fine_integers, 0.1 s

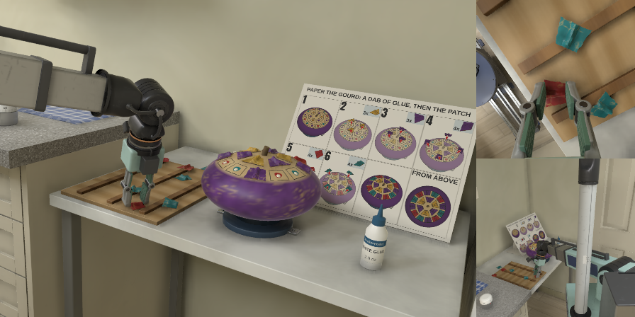R 502 412 831, -15 24 -96, 84 54 0, 27. Base. Camera 683 -514 1215, 3 96 -29, 100 -1 8
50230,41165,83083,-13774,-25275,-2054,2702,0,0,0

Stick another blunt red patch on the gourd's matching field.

50231,41165,83883,-13782,-25272,-2050,2411,-13,7,-1
